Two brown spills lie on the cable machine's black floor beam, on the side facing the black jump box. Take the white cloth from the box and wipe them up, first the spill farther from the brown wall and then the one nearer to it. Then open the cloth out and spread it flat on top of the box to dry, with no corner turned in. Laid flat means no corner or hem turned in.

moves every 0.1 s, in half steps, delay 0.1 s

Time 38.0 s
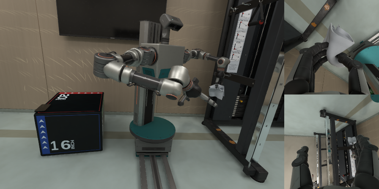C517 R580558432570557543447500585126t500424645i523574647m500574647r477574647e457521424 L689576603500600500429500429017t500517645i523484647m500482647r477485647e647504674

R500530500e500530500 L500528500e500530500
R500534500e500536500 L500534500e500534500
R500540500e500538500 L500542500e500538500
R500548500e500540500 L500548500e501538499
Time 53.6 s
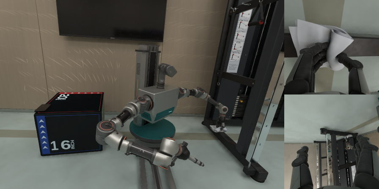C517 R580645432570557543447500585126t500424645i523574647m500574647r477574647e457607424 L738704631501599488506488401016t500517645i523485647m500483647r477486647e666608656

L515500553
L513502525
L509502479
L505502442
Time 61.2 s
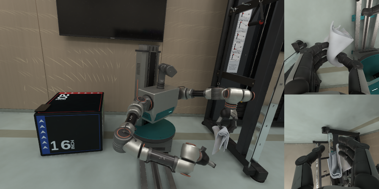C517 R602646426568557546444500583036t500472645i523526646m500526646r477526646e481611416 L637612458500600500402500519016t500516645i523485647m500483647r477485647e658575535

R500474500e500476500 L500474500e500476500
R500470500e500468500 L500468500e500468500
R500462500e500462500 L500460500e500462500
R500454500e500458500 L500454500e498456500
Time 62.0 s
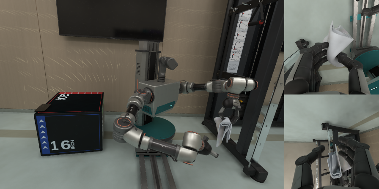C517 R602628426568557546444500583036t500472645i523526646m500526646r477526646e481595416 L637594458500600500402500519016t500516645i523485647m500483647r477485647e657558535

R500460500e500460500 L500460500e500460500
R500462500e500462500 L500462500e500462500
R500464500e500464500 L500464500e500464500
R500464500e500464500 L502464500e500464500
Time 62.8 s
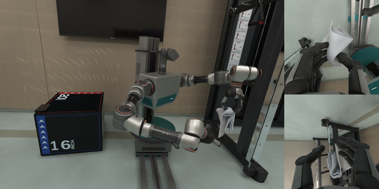C517 R602612426568557546444500583036t500472645i523526646m500526646r477526646e481578416 L637578458500600500402500519016t500516645i523485647m500483647r477485647e657541535

R500464500e500464500 L500464500e500462500
R500464500e500464500 L500464500e500464500
R500464500e500464500 L500464500e500464500
R500464500e500464500 L500464500e500464500
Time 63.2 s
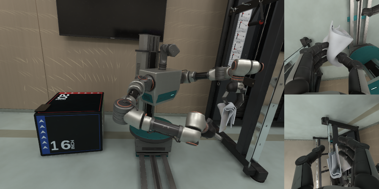C517 R602603426568557546444500583036t500472645i523526646m500526646r477526646e481570416 L637569458500600500402500519016t500516645i523485647m500483647r477485647e657533535

R500464500e500464500 L500464500e500464500
R500464500e500464500 L500464500e500464500
R500464500e500464500 L500464500e500464500
R500466500e500464500 L500464500e500464500
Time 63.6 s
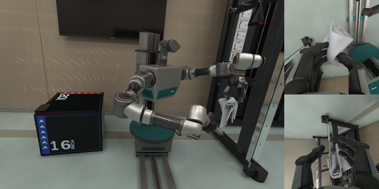C517 R602595426568557546444500583036t500472645i523526646m500526646r477526646e481562416 L637561458500600500402500519016t500516645i523485647m500483647r477485647e657525535

R500464500e500464500 L500464500e500464500
R500464500e500464500 L500466500e500464500
R500464500e500464500 L500464500e500464500
R500464500e500464500 L500462500e500464500
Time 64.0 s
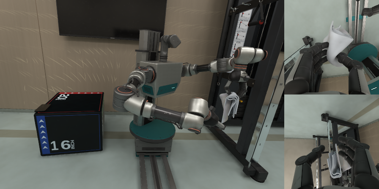C517 R602587426568557546444500583036t500472645i523526646m500526646r477526646e481554416 L637553457500600500402500519016t500516645i523485647m500483647r477485647e657517535

R500464500e500464500 L500464500e500464500
R500464500e500464500 L500466500e500464500
R500466500e500466500 L500466500e500466500
R500472500e500468500 L500470500e502470500
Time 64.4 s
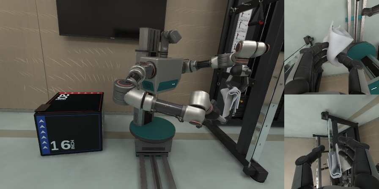C517 R602579426568557546444500583036t500472645i523526646m500526646r477526646e481546416 L637545457500600500402500519016t500516645i523485647m500483647r477485647e657509535

R500480500e500472502 L500480500e504474501
R500490500 L500488500
L500496500
hold
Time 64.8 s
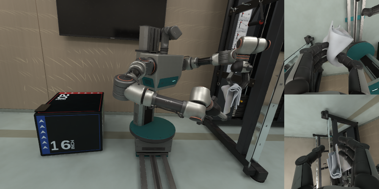C517 R602577426568557546444500583036t500472645i523526646m500526646r477526646e481542416 L637543458500600500402500519016t500516645i523485647m500483647r477485647e658506535

hold
hold
hold
hold
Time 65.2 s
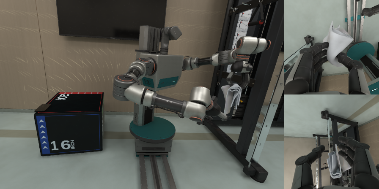C517 R602577426568557546444500583036t500472645i523526646m500526646r477526646e481542416 L637543457500600500402500519016t500516645i523485647m500483647r477485647e658506535

hold
hold
hold
hold
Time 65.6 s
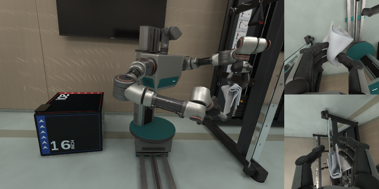C517 R602577426568557546444500583036t500472645i523526646m500526646r477526646e481542416 L637543457500600500402500519016t500516645i523485647m500483647r477485647e658506535

B500500502
B500500505
B500500510
B500500515
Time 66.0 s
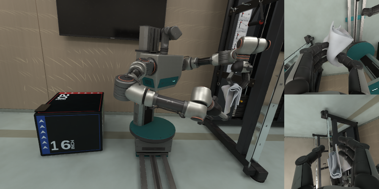C517 R605577427567557547442500582036t500472645i523526646m500526646r477526646e484542415 L639543459500600500402500517016t500516645i523485647m500483647r477485647e658505537

B500500519
B500499523
B500499528
B501500533
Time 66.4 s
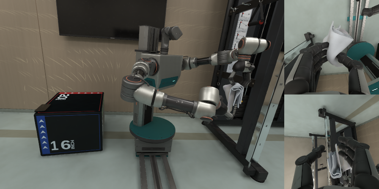C517 R614577432563557552437500577036t500472645i523526646m500526646r477526646e494542411 L646542467500600500401500510016t500516645i523485647m500483647r477485647e660505546

B501500537
B500499541
B500499544
B501499548
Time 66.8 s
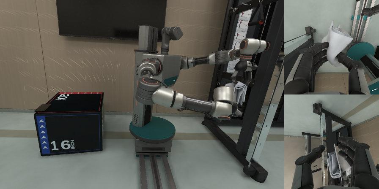C517 R630577443556557560427500569036t500472645i523526646m500526646r477526646e514542407 L657542481500600500400500498016t500516645i523485647m500483647r477485647e661505561

B501499553
B501499556
B501499559
B501498563
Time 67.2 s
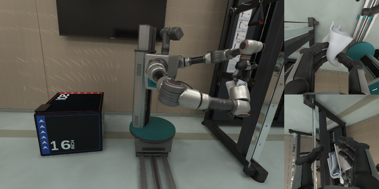C517 R650577461545557568417500555036t500472645i523526646m500526646r477526646e542542405 L670543503500600500402500481016t500516645i523485647m500483647r477485647e660506583

B501498566
B501498568
B501498571
B501498574
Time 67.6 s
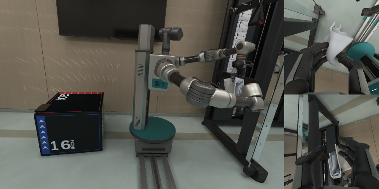C517 R669577486529557576407500536036t500472645i523526646m500526646r477526646e575542410 L680543532500600500408500460016t500516645i523485647m500483647r477485647e653506608

B500498576
B500497577
B501497579
B501497581
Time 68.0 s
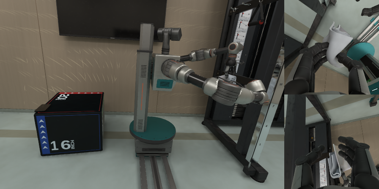C517 R684576520510557581401500513036t500472645i523526646m500526646r477526646e611542423 L683542567500600500421500439016t500516645i523485647m500483647r477485647e639505634

B499497582
B499496583
B500496583
B500497584
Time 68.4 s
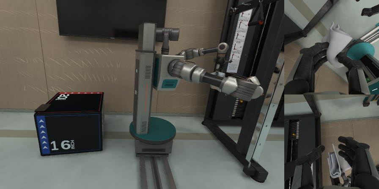C517 R689577558489557581401500487036t500472645i523526646m500526646r477526646e644542445 L676543603500600500439500421016t500516645i523485647m500483647r477485647e616505657

B499497584
B499497585
B499496584
B498497583
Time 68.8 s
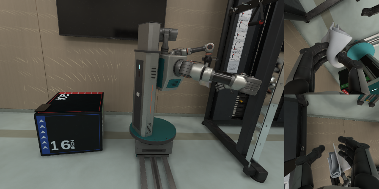C517 R684577597468557575408500461036t500472645i523526646m500526646r477526646e670542477 L660543637500600500462500408016t500516645i523485647m500483647r477485647e588505673

B498497583
B498497582
R500500500 B498498580
B499498578
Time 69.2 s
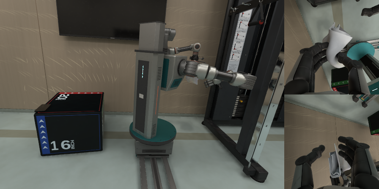C517 R669577632450557565421500439036t500472645i523526646m500526646r477526646e686542512 L636543665500600500486500401016t500516645i523485647m500483647r477485647e557506681

B498498577
B497498575
B498498573
B498499570
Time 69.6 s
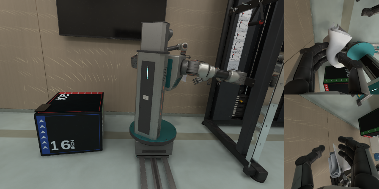C517 R648576661436557551437500422036t500472645i523526646m500526646r477526646e693542548 L608542684500600500510500401016t500516645i523485647m500483647r477485647e527506682

B498499567
B499499564
B499499562
B499499558
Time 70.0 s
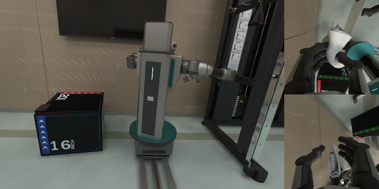C517 R625577681427557537454500411036t500472645i523526646m500526646r477526646e691542579 L580543696500600500530500405016t500516645i523485647m500483647r477485647e502506677

B498500555
B498500551
B499499547
B499500543
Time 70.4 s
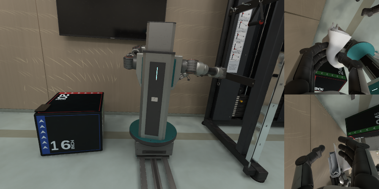C517 R603576693422557525469500405036t500472645i523526646m500526646r477526646e685542603 L557542701500600500545500411016t500516645i523485647m500483647r477485647e483506670

B499500539
B500500535
B500500531
B500500527
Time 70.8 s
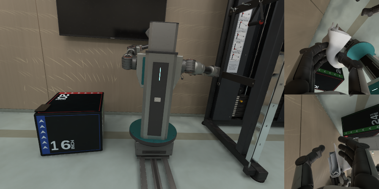C517 R587576699420558516480500402036t500472645i523526646m500526646r477526646e679542619 L540543702500600500555500416016t500516645i523485647m500483647r477485647e470505663

B499500522
B499500517
B500500513
B500499508
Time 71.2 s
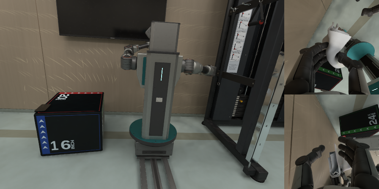C517 R579576702419558512486500401036t500472645i523526646m500526646r477526646e675542627 L532542702500600500559500420016t500516645i523485647m500483647r477485647e464505659

B500500504
B500501503
B501500508
B501499515
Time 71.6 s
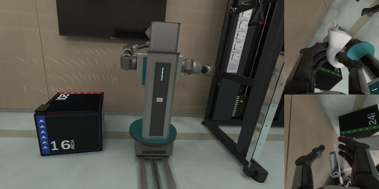C517 R576576703419557510487500401036t500472645i523526646m500526646r477526646e674542630 L529542702500600500561500421016t500516645i523485647m500483647r477485647e462505658

B501500522
B501501528
B502500534
B502499540
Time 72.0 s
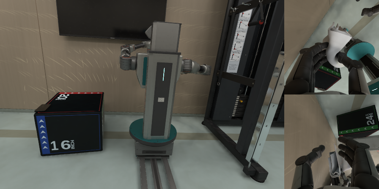C517 R563576706418557503496500400036t500472645i523526646m500526646r477526646e666542642 L516542701500600500567500426016t500516645i523485647m500483647r477485647e454505652

B503500546
B503500551
B503499556
B504499561
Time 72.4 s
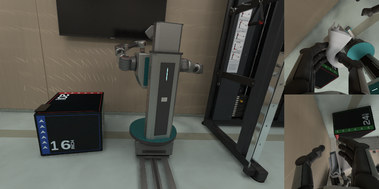C517 R539577710419557490512500401036t500472645i523526646m500526646r477526646e651542663 L494543698500600500578500437016t500516645i523485647m500483647r477485647e439505639

B505499565
B505499569
B504498573
B504498576
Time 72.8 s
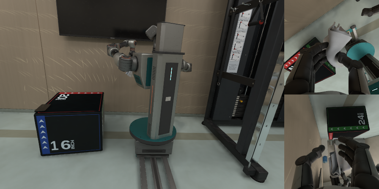C517 R506577710423557473533500405036t500472645i523526646m500526646r477526646e625542687 L464543688500600500590500456016t500516645i523485647m500483647r477485647e424506619

B505498578
B505497579
B505497580
B505496582
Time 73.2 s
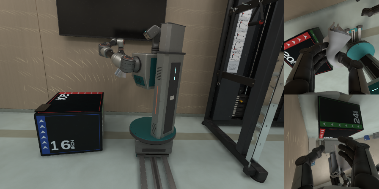C517 R469577700432557455555500416036t500472645i523526646m500526646r477526646e590542708 L434543669500600500598500479016t500516645i523485647m500483647r477485647e412506592

B505496582
B505496581
B504496581
B503496580
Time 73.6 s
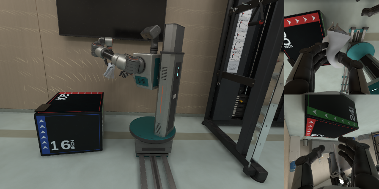C517 R435577682445557439574500433036t500472645i523526646m500526646r477526646e551542720 L409543643500600500600500504016t500516645i523485647m500483647r477485647e407506563

B503495577
B503495574
B502496572
B502496569
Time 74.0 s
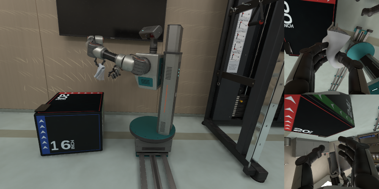C517 R410577658461557428588500452036t500472645i523526646m500526646r477526646e514542722 L394543614500600500596500528016t500516645i523485647m500483647r477485647e411506535

B502496565
B501496560
B501497555
B501497550
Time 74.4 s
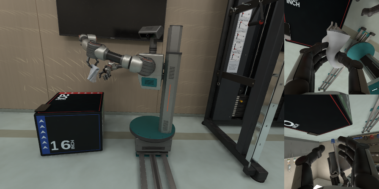C517 R395576634475557422595500470036t500472645i523526646m500526646r477526646e484542717 L387542588500600500589500545016t500516645i523485647m500483647r477485647e419506514

B500498545
B500498539
B500498533
B501498527
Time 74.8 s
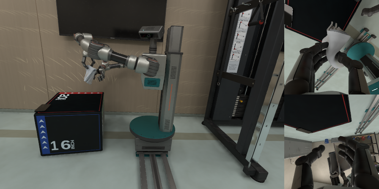C517 R388576617485557420598500482036t500472645i523526646m500526646r477526646e466542711 L386542570500600500583500556016t500516645i523485647m500483647r477485647e426506501

B500499520
B499500514
B500500507
hold
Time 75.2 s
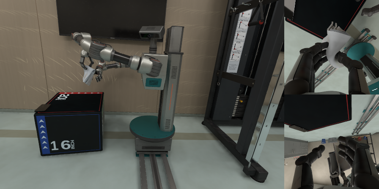C517 R386576611489558419599500486036t500472645i523526646m500526646r477526646e459542708 L386542564500600500580500560016t500516645i523485647m500483647r477485647e429505497

hold
hold
hold
hold
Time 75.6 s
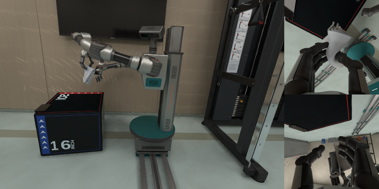C517 R385576611489557419599500486036t500472645i523526646m500526646r477526646e459542708 L386543564500600500580500560016t500516645i523485647m500483647r477485647e429505497

hold
hold
E488500
E463499
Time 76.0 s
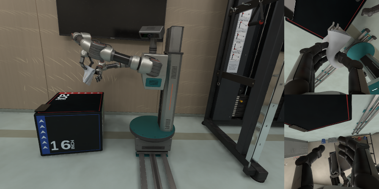C517 R385576611489557419599500486036t500472645i523526646m500526646r477526646e459542708 L386543564500600500580500560016t500516645i523485647m500483647r477485647e429505497

E429498
E398497
E374496
E363496
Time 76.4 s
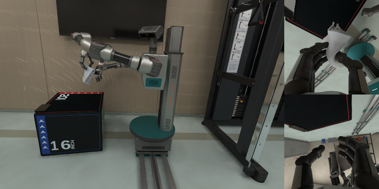C517 R385576611489557419599500486036t500472645i523526646m500526646r477526646e459542708 L386543564500600500580500560016t500516645i523485647m500483647r477485647e429505497

E364496
E379497
E406497
E441498
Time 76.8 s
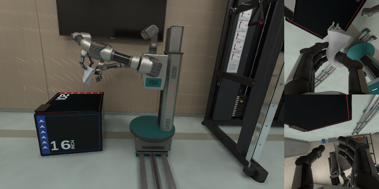C517 R385576611489557419599500486036t500472645i523526646m500526646r477526646e459542708 L386543564500600500580500560016t500516645i523485647m500483647r477485647e429505497

hold
hold
hold
hold
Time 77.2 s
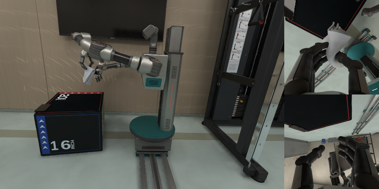C517 R385576611489557419599500486036t500472645i523526646m500526646r477526646e459542708 L386543564500600500580500560016t500516645i523485647m500483647r477485647e429505497

hold
hold
hold
hold
